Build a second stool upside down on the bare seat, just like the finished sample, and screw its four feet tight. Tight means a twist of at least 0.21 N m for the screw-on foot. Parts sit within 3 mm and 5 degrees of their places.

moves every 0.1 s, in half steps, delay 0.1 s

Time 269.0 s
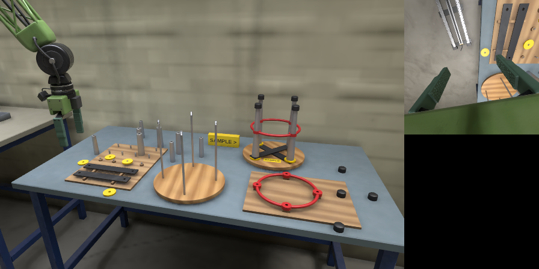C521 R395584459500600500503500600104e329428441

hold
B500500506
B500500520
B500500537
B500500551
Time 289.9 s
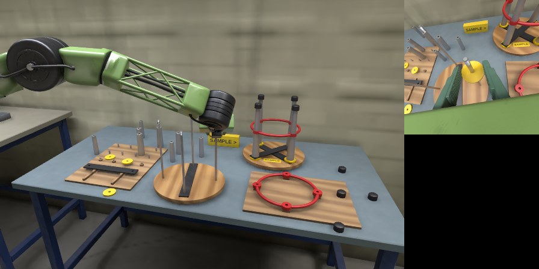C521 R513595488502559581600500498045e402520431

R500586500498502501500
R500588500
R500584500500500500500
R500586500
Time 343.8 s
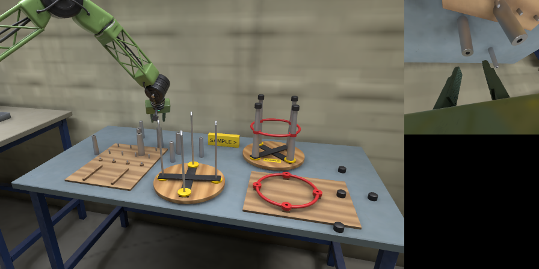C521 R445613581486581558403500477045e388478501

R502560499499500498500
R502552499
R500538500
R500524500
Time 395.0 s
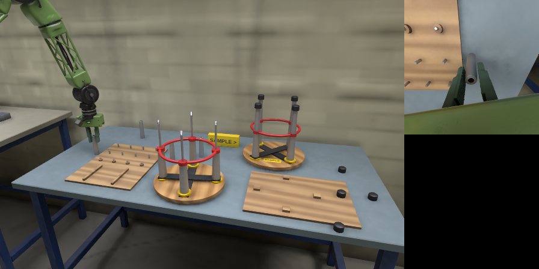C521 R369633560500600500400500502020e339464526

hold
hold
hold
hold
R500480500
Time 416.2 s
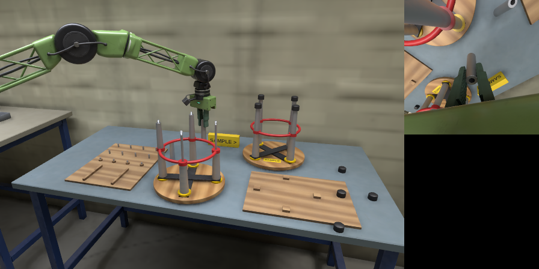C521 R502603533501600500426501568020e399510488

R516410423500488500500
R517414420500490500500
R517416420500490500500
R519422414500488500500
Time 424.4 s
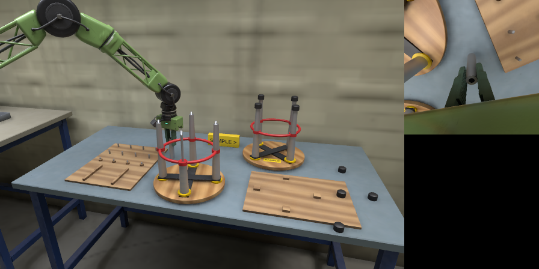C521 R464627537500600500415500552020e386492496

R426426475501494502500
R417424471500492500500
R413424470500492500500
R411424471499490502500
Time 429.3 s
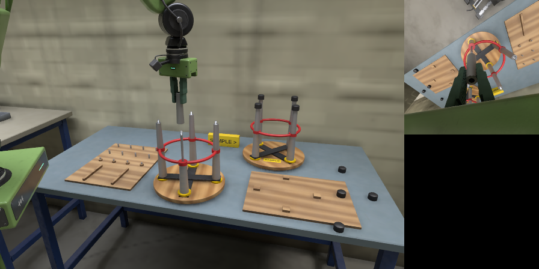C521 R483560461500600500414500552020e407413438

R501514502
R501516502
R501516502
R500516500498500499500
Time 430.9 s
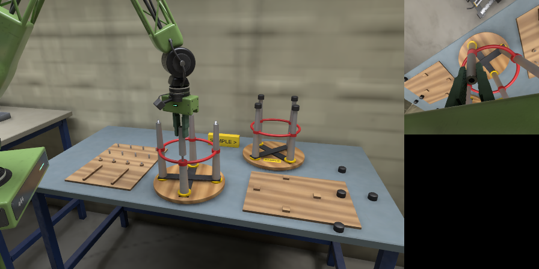C521 R484589462500600499414500552020e428425445

R500524500
R500510500
hold
hold
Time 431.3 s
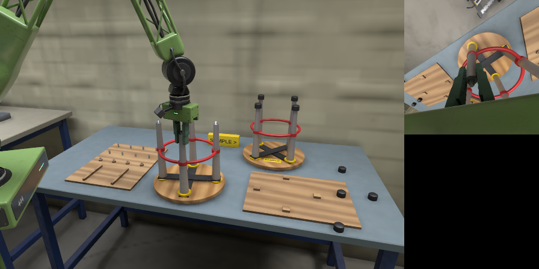C521 R484594462500600499414501552020e433428446

hold
hold
R498500501
hold
R498502501
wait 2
R500500500
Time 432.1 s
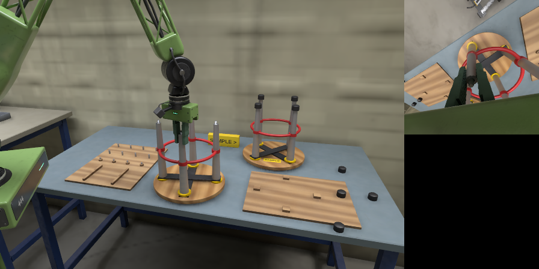C521 R484594462500600499414501552020e433428446

hold
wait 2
R500500500500500500515
R500500500500500500508
hold
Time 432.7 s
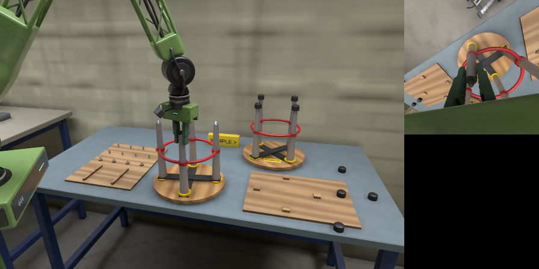C521 R484594462500600499414501552028e433428446

hold
R500492500
R498472501
R502446501500496500500
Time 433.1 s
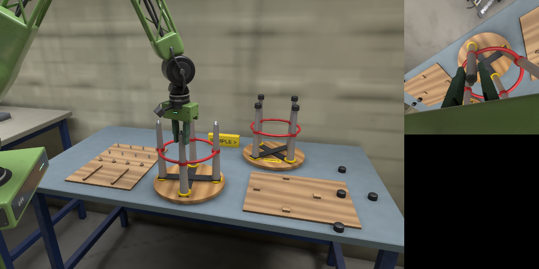C521 R484593462500600499414500552028e432428446

R513424501500492500500
R529426498500490500516
R556454499500486500500
R582492498501480502500
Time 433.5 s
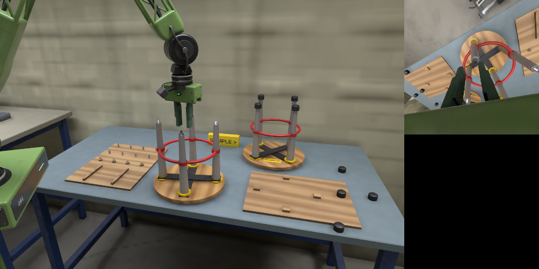C521 R490577462501600500410501545037e423422442

R601526497501476502500
R609544496500474500500
R610556498499472498500
R609562496501472498500
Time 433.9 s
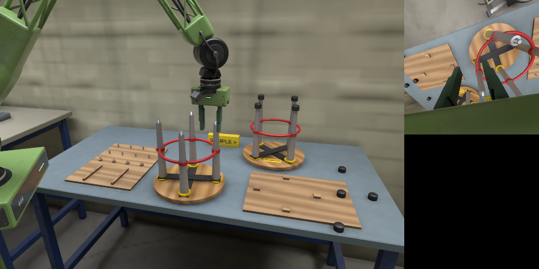C521 R510583462499600500404500528044e437430443

R607564495502472499500
R605566497500472500500
R605566497499472498500
R605566497499474498500
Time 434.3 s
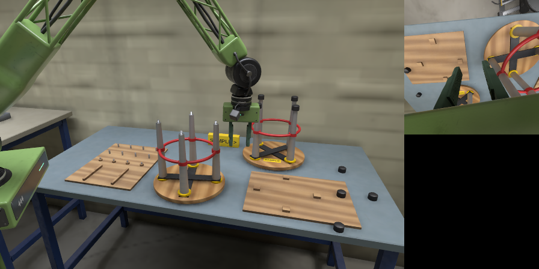C521 R534597461499600500400499507044e457446444

R605566496501474498500
R605568497501472498500
R605566497499472498500
R605566497499472498500
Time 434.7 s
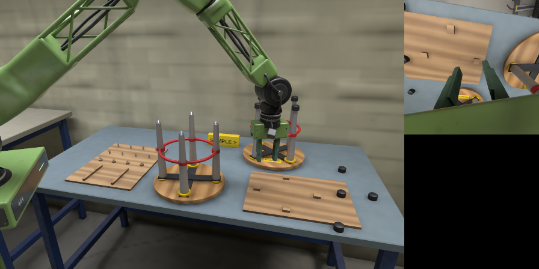C521 R560613461499600500401499483044e479470445

R607564497501472498500
R609560496501472498500
R612556498499472498500
R613550497499476498500
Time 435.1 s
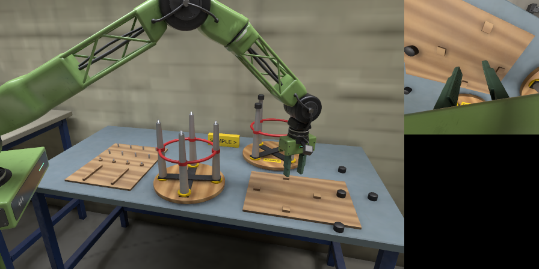C521 R584626460499600500407499462044e494494444

R613542497499480498500
R603532496501486498500
R579522499501494498500
R549512499
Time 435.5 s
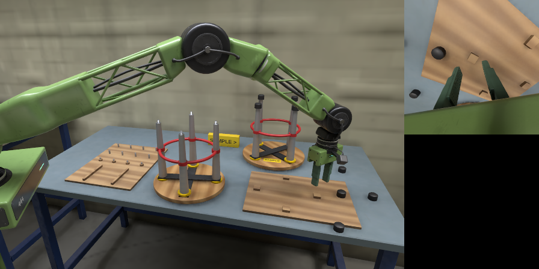C521 R606633459499600500412499453044e504518443

R523506500
R506502500
hold
hold
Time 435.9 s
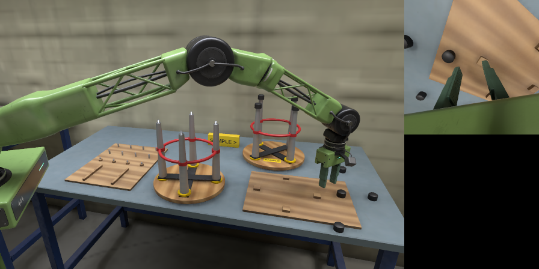C521 R609634460500600500412500453044e506522443

hold
hold
R502500499
hold
hold
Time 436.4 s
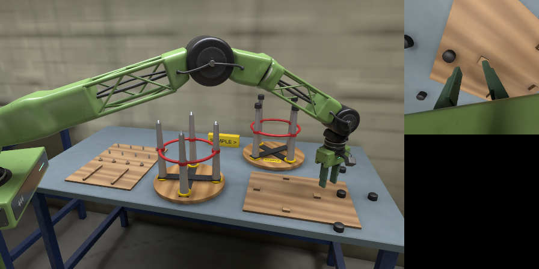C521 R609634459500600500412500453044e506522443

hold
B502500500
B511497500
B525493500
B539489500
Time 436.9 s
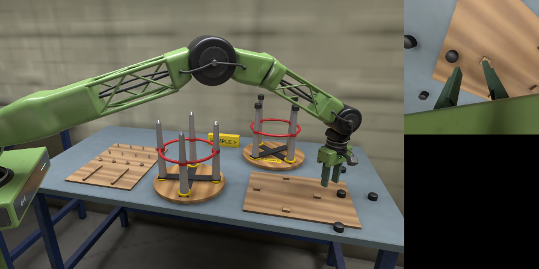C521 R612633460500600500412500453044e507522443

B548486500
B552485500
B552486499
B547487499
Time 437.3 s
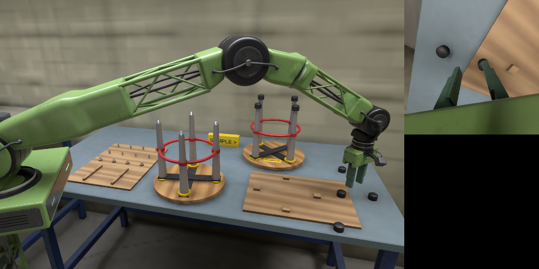C521 R635634459500600500412500453044e528522443

B537489500
B524493500
B510497500
hold
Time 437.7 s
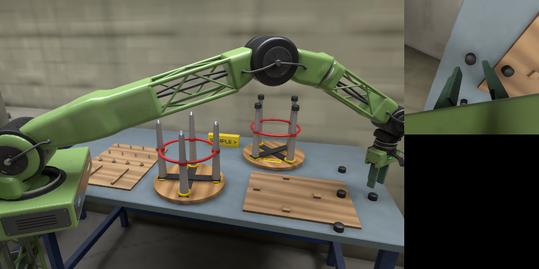C521 R650634458500600500412500453044e546522442

hold
hold
hold
hold
R502516501
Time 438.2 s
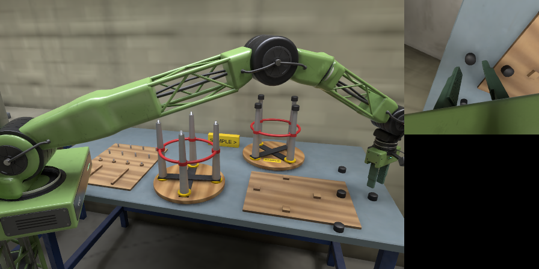C521 R649634458500600500412500453044e546522442

R502532501
R502546501
R502548501
R502542501
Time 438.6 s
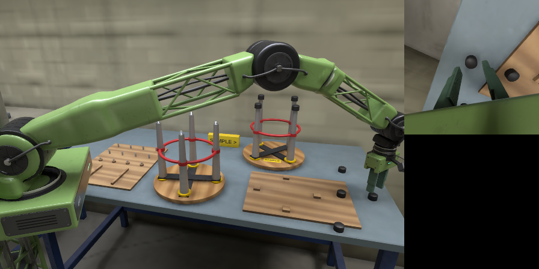C521 R650640458500600500412500453044e547526442

R500534500
R500520500
R500514500
hold
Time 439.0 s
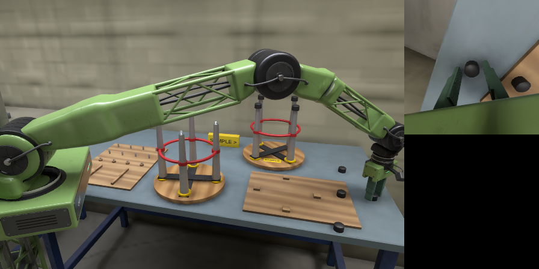C521 R650648458500600500412500453044e549532443

hold
R500500500500498500460
R500502500500498500460
R500500500500500500460
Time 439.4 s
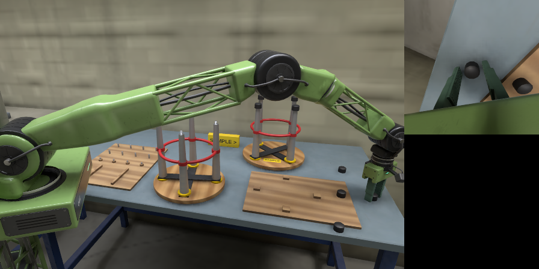C521 R650648458500600500412500452037e549532443

R500500500500500500470
hold
hold
hold
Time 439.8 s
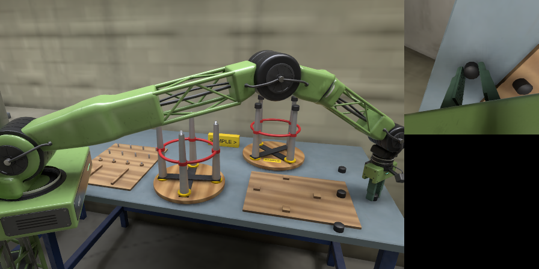C521 R650648458500600500412500452029e549532443

hold
hold
hold
R498500501
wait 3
R498482499
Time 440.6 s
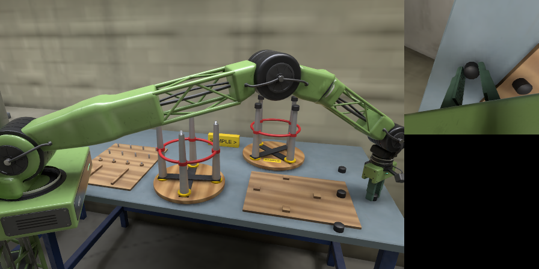C521 R650648458500600500412500452029e549532443

R494462500
R471450506
R444448514500496500500
R419442516500490500500
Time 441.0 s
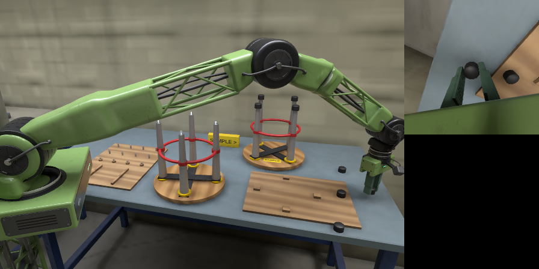C521 R645641459500600500412500452029e547524443

R407442518500484500500
R402444519501478502500
R398444520501474502500
R398444520499474502500
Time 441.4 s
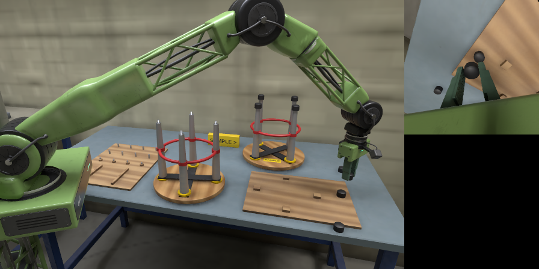C521 R625628463501600500420501440029e536497445

R398446522499474502500
R398448522501472502500
R398448520501472502500
R398448520501474502500
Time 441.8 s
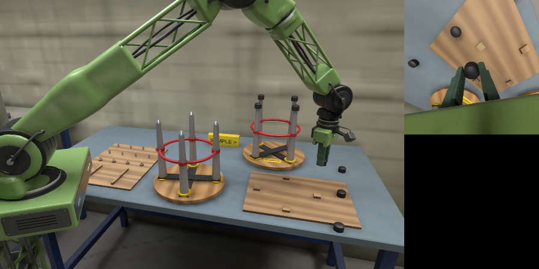C521 R602616468501600500434501425029e522475448

R398448520499474502500
R398448522499474502500
R396450523501472502500
R396450521501472502500
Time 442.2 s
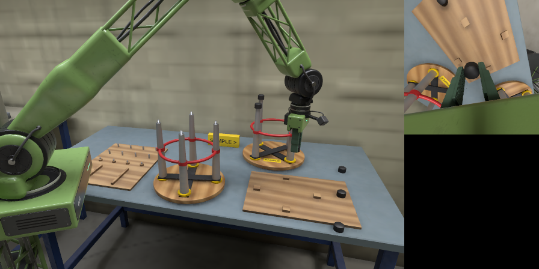C521 R579605472500600500451500413029e507457451

R396450521500474500500
R398452522500474500500
R398452522501472502500
R396452521499472502500
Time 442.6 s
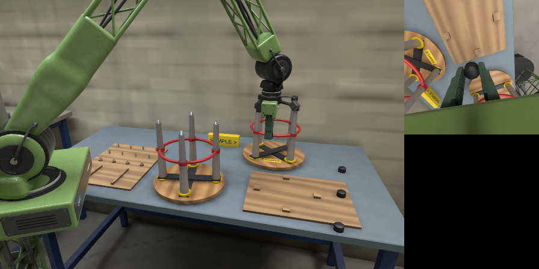C521 R556594476501600500470501405029e490442453

R394454523499474502500
R394454523501476502500
R396456523501476502500
R400462522501482502500
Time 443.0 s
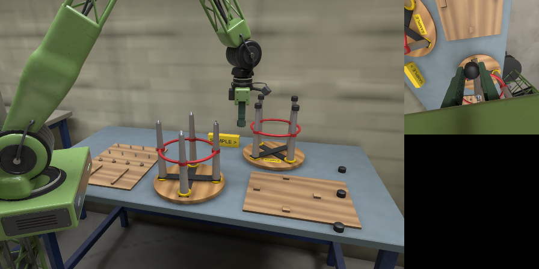C521 R532584481501600500489500401029e471429454

R410470519501488502500
R432482515501492502500
R455494511
R479500506
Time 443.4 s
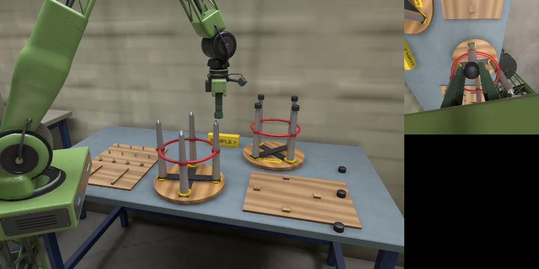C521 R513579485500600500498500400029e455420454

hold
hold
hold
hold
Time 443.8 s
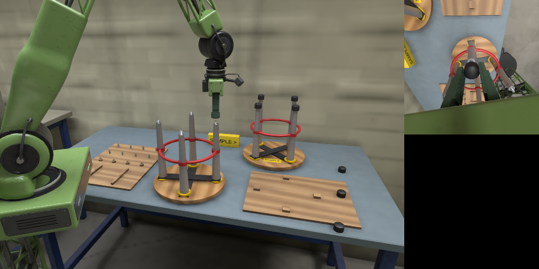C521 R513578485500600500497500400029e455420454

hold
R502508501
R502514501
R502516501
R500514500499500498500
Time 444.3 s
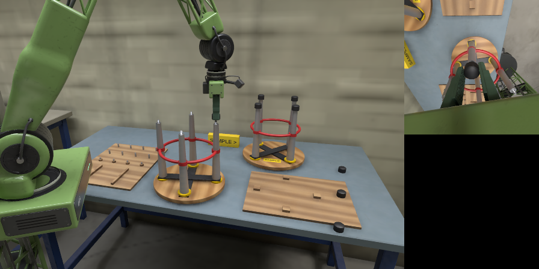C521 R513581485500600500497500400029e456421455

R500514500
R500514500
hold
R500502500500500500500
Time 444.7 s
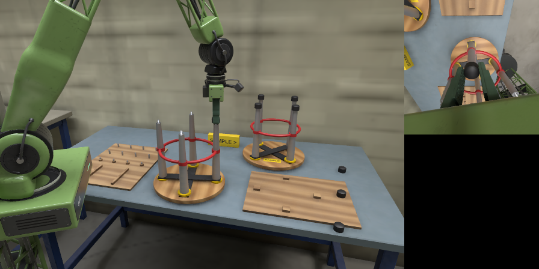C521 R513583485500600500497500400029e458422456

hold
hold
R500502500500534500500
R500502500500568500500
R500502500500578500500
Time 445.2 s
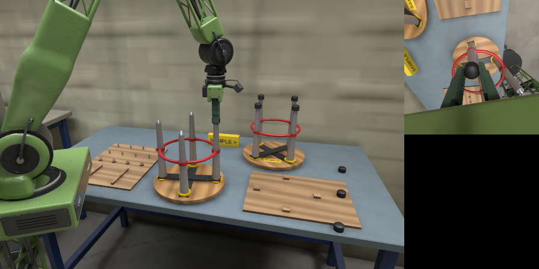C521 R513583485500600500480500402029e458422456

R500502500500578500500
R500502500500580500500
R500502500500580500500
R500502500500580500500
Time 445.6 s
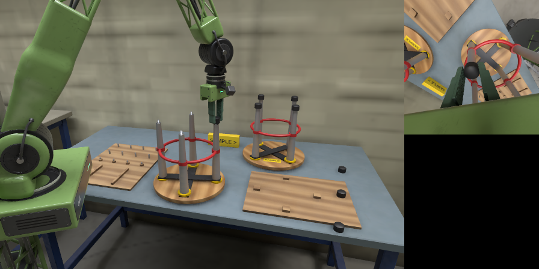C521 R513583485500600500428500431029e458422456

R500502500500580500500
R500502500500580500500
R500502500500578500500
R500502500500578500500
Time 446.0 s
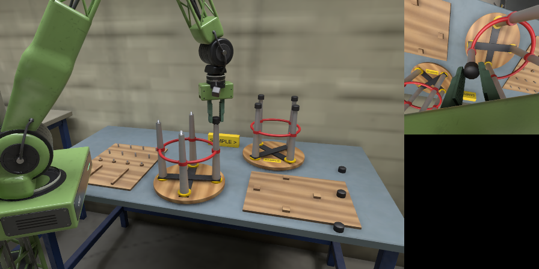C521 R513583485500600500401500485029e458422456

R500502500500580500500
R500502500500580500500
R500502500500580500500
R500502500500580500500
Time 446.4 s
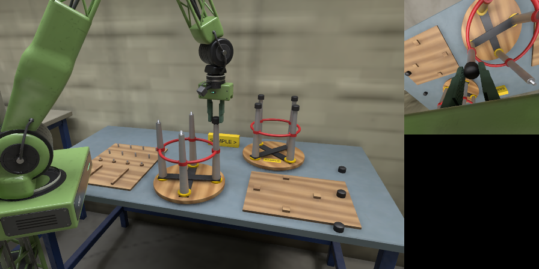C521 R513583485500600500410500544029e459422456

R500502500500578500500
R500502500500578500500
R500500500500580500500
R500500500500580500500
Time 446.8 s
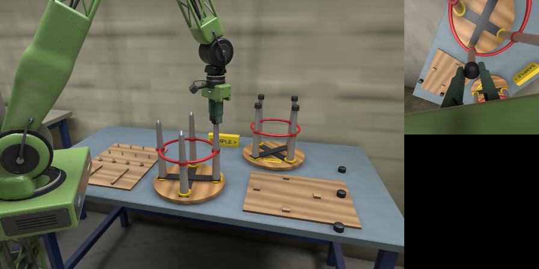C521 R513583485500600500451500587029e459422456

R500500500500578500500
R500502500500578500500
R500502500500578500500
R500502500500578500500
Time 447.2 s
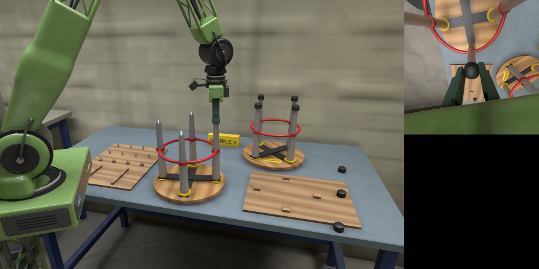C521 R513584485500600500510500599029e459422456

R500502500500578500500
R500502500500578500500
R500502500500578500500
R500502500500578500500
